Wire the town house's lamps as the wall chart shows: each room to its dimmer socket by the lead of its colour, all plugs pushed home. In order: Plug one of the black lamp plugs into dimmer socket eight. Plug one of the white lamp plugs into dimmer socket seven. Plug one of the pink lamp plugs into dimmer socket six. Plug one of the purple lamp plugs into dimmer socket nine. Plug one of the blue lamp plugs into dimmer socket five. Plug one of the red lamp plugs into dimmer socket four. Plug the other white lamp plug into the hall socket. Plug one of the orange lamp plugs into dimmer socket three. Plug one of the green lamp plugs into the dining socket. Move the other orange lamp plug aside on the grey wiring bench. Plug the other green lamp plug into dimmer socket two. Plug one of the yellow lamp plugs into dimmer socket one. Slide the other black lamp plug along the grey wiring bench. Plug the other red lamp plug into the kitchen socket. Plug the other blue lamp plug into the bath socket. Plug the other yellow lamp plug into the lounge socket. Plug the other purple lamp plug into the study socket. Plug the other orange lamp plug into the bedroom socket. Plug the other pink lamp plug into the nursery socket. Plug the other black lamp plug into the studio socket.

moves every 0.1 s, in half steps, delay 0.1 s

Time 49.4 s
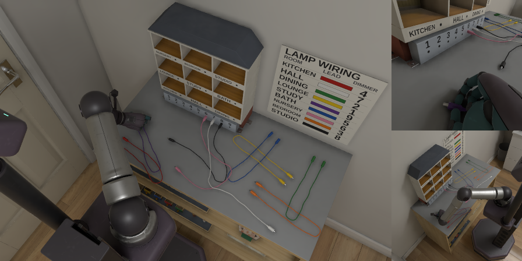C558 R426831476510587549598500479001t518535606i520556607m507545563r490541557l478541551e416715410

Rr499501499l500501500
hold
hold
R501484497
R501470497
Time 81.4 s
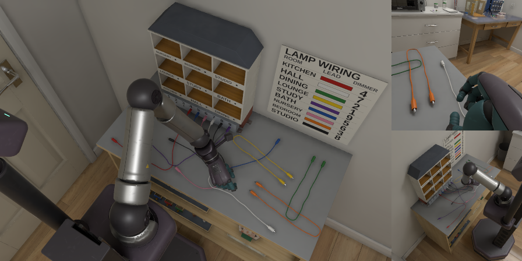C558 R531815381551586498506494400010t518530606i518565608m507544574r490540566l479539560e464695402

R591500358507546501500
R589510367506548499500e628510438
R581522382506550499500e631522432
R562542422504550498500e623538437
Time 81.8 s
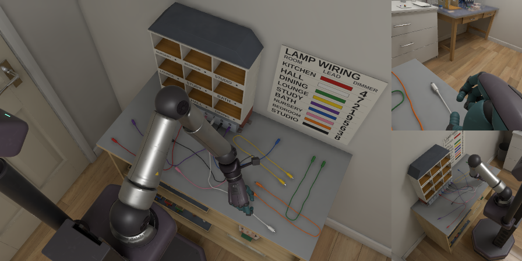C558 R544815361549587490483498401010t518530606i518565608m507544574r490540566l479539560e480695395

R541552463504544498500e605548446
R520542491502530499500e567540468
Re537522480
R500506500
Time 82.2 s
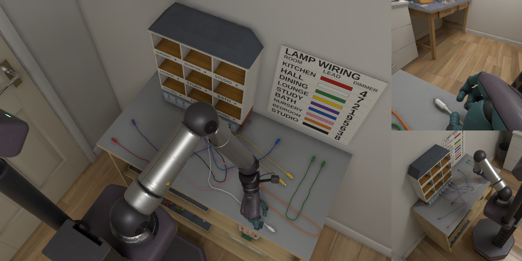C558 R553822351546587479458500409010t518530606i518565608m507544574r490540566l479539560e499701386

hold
hold
R500500500
R506504494
R517514481
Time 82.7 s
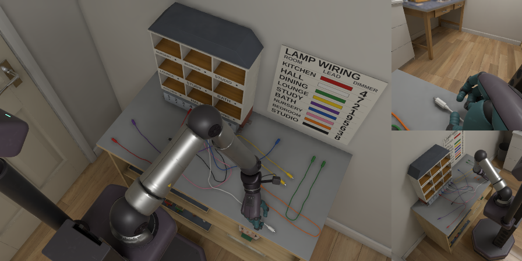C558 R553823351545587478456500410010t518530606i518565608m507544574r490540566l479539560e500702385

R527522471
R532530466
R528532473
R517534481
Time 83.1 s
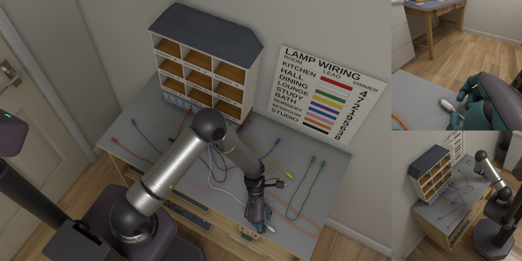C558 R557827348545587478456500410010t518530606i518565608m507544574r490540566l479539560e504705383

R509526491
R501516497
hold
hold
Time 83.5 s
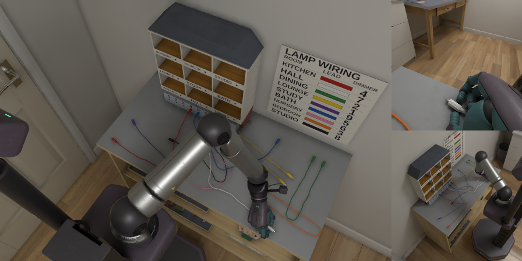C558 R559831345545587478456500410010t518530606i518565608m507544574r490540566l479539560e507710383

Rt500505500i500495500
R500498500
Ri500495500
Ri500495500
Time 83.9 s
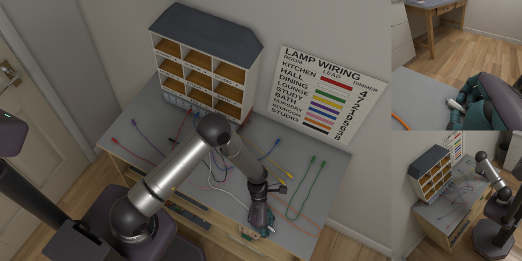C558 R559831345545587478456500410004t518534606i518561608m507544574r490540566l479539560e507710383

Ri501495500
R497496499t500499499i501497499
R497484499t501507496i502493495m500500498r500500497l500500498e492490502
R497470499t502514492i503488491m500500497e488478500
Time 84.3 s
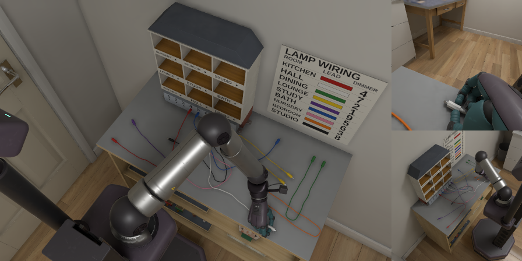C558 R559831345545587478456500410002t518533606i519557608m507544574r490540566l479539559e507709383

R499460498t502515491i502487491m500500497r500500497l500500497e486470496
R499458498t502516492i503485492m500500497r500500497e487468493
R499470498t501511495i502488494m500500497r500500497l501501498
Rt501507497i501492496m500500497r500500497l501501498
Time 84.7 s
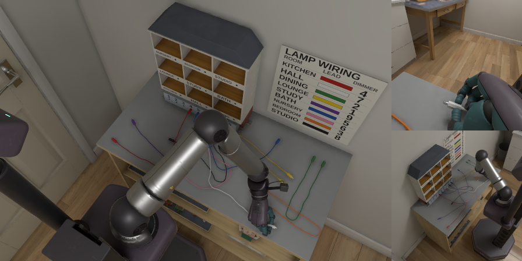C558 R559825346545587478456500410000t518536605i520557608m507544569r490540562l479540556e504705382

Rm500500497r500500497l500501498
Ri497492495m500500497l500500498
Rt503508496m500500497r500501497l500500498
hold
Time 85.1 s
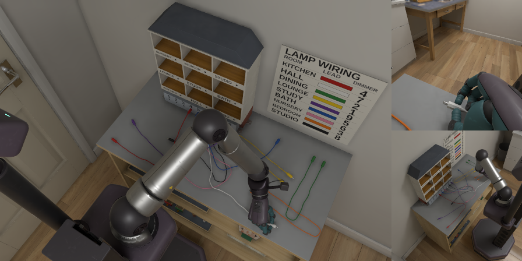C558 R559824346545587478456500410000t517535606i519556608m507544566r490540559l479540553e504704382

Ri502493496m500501498l500501498
hold
Rr499501499
R497500499
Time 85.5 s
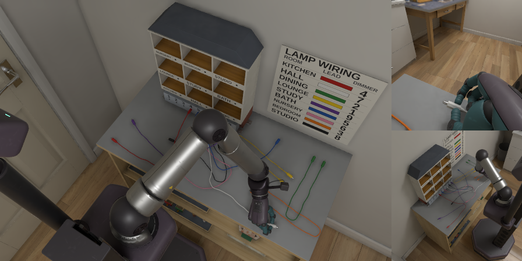C558 R559824346545587478456500410000t518535606i520556608m507545563r490541557l478541551e504704382

hold
Ri500492495r500502499
hold
hold
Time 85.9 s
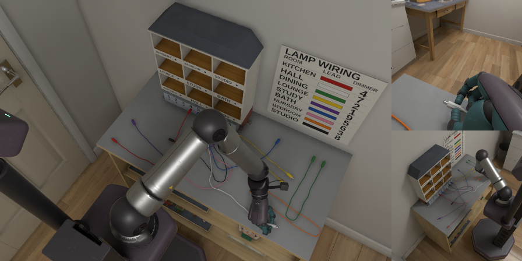C558 R559824346545587478456500410000t518535606i519556608m507545563r490543556l478542551e504704382

hold
R492472507500488500500
R482450521500474500500
R461446558500462500500
R439464593500456500500
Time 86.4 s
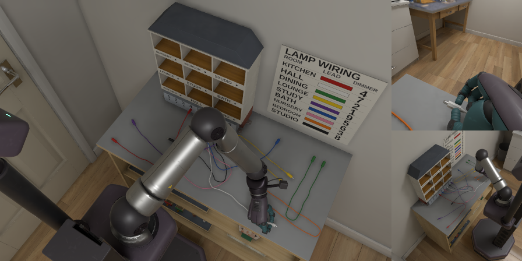C558 R558819348547587482464500407000t518535606i519556608m507545563r490543556l478542551e498697383

R423480620500454500500e406468554
R416488629500454500500e403476556
R414490630500454500500
R414492630500454500500
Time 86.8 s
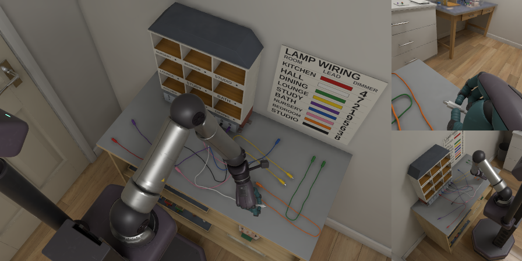C558 R547816365549587493486500401000t518535606i519556608m507545563r490543556l478542551e487693390

R416492629500456500500
R417492631500456500500
R417492631500456500500e420492526
R417492631502454499500e422494525
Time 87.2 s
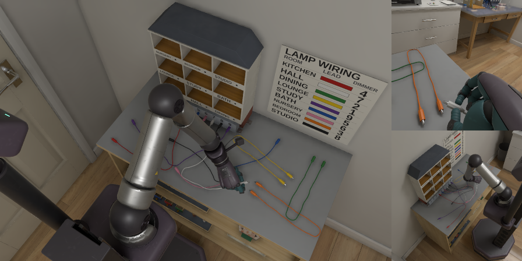C558 R531814390549587507516500401000t518535606i519556608m507545563r490543556l478542551e469690397

R417492631502454499500e427496520
R417492631502454499500e434498518
R417492631500456500500e440502515
R418492632500456500500e446504514
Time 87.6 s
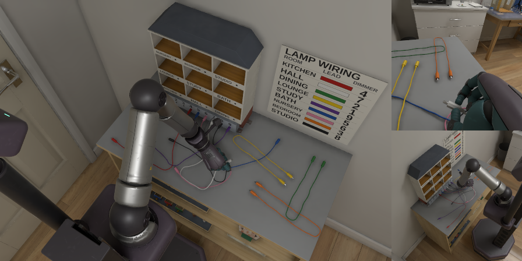C558 R519813410547586519538500407000t518535606i519556608m507545563r490543556l478542551e460689399

R418492630500456500500e450508514
R418490630500454500500e452510513
R418490630501454502500e457512513
R421492630501454502500
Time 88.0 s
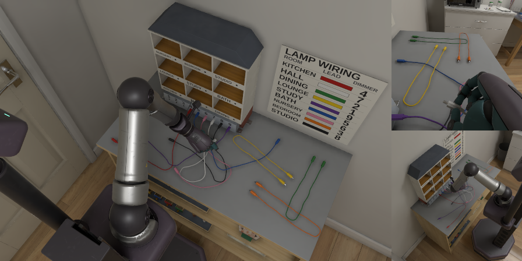C558 R503812436539587531563499422000t518535606i519556608m507545563r490543556l478542551e449691402

R439496625502456499500
R463500619502460499500
R493504600502466499500
R514508579501472502500m500500499
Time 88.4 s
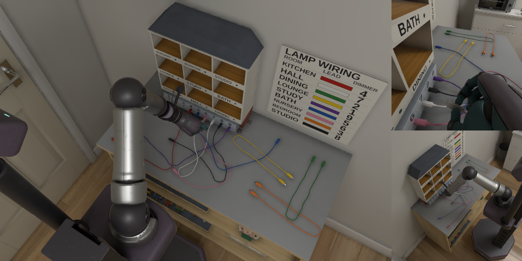C558 R494811455531587539578499438000t518535606i519556608m507545563r490543556l478542551e446694404

R517506548t502509495i502491494
Rt502511494i502489493
R505498504502496499500t501507497i501493496
R502498499
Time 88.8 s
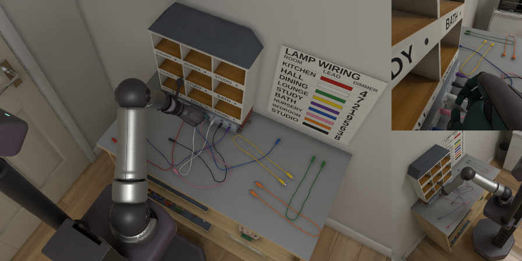C558 R495813466526587542585500448000t519535606i519556608m507545562r490543556l478542551e448697406

Ri500492495
hold
hold
R509502504500496500500
R515506510500492500500
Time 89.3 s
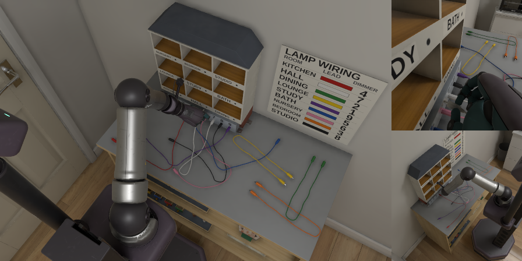C558 R495813466526586543586500449000t518535606i519556608m507545562r490543556l478542551e448697406

R518506515
R515504515500494500500
R511500512
R508498510
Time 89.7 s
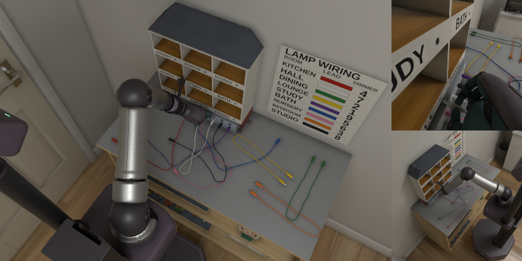C558 R498814468524587544588500452000t518535606i519556608m507545562r490543556l478542551e450699407

R506498506
hold
hold
Rt502508496
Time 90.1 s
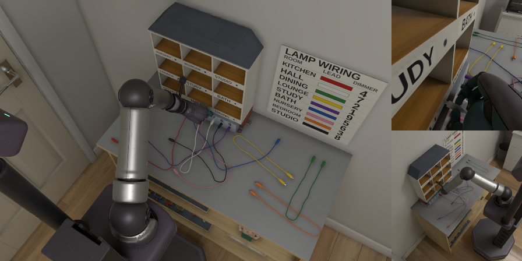C558 R499814470524587544588500452000t518535606i519556608m507545562r490543556l478542551e450699408

Rt502510495i502490494
Rt502512494i502488493
R502496499t502515492i503486491
R502490499t503517490i503483488
R500486504i501482486
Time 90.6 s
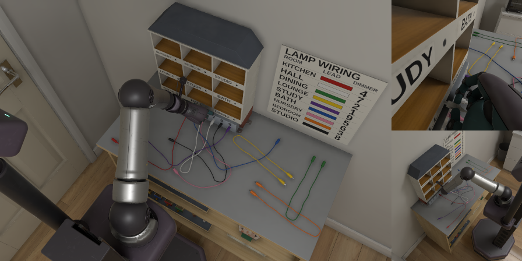C558 R499814470524587544588500452000t518536606i520557608m507545562r490543556l478542551e450699407

R503488505t504519489i504481486
R507492508
R509494511
R509494513
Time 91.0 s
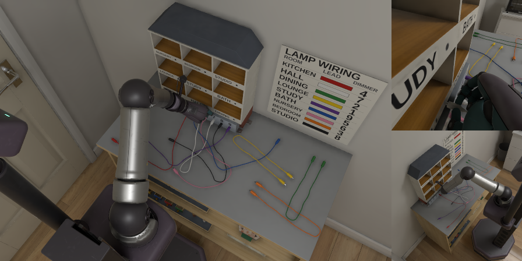C558 R499813470524587544588500452000t518536606i518556608m507545562r490543556l478542551e451699407

R510494515
R510494515
hold
hold
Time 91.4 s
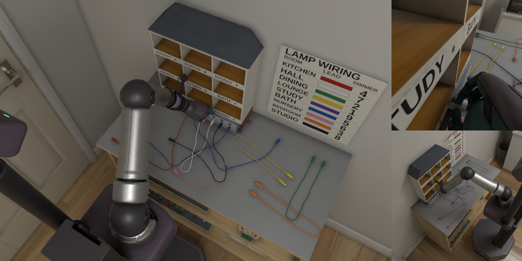C558 R500813472524587543588500452000t517536606i518557608m507545562r490543556l478542551e452700408

hold
R504496503t502510495i502489494
R502496499t501500500i500499500
Rt500498500i500502500
R500494496t500496500i499504500e491496500
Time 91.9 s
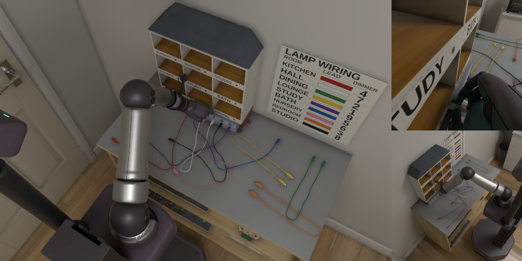C558 R500812472524587544588500452001t517535606i518557608m507545562r490543556l478542551e452700408

R493480488t500493500i499508499m500499503r500499502l500499502
R485462474t500493501m500498507r500496503l500499504
R475446454t501498501m500499509r500499505l500499503
R474444432500498500500i500501500r500499503l501499505
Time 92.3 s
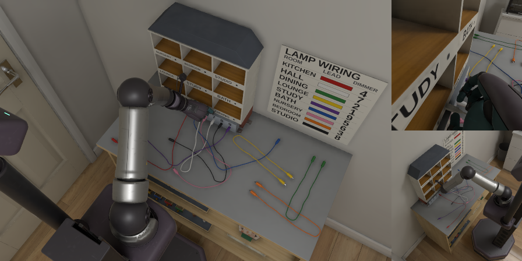C558 R499809470524586544588500452011t517528606i518565608m507543567r490541558l478540554e450697406

R492460406500492500500m499501505r500501505
R523480384500484500500l501499504
R553500368500478500500l500500502
R569512361500474500500i500499500m500500501r500500502l500500501
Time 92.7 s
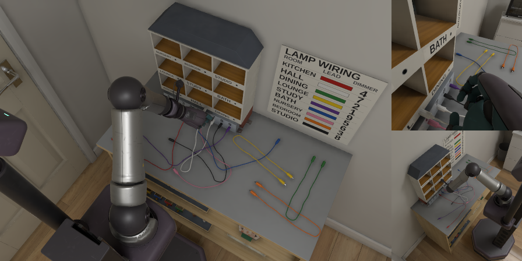C558 R498803455522586546591499458010t518529607i518565608m506544573r490541564l479539559e448686398

R571516365500474500500
R570518370498476501500
R568518375498476501500r500499501
R570518374498476501500
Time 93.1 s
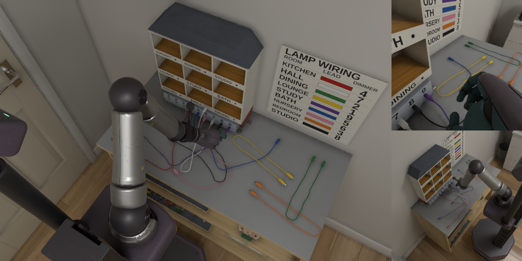C558 R510805433515586548596499471010t518529607i518565608m506543574r490541565l479539559e450681394

R571520372499472503500
R573520368501472502500
R577520366501470502500
R576520364503470501500
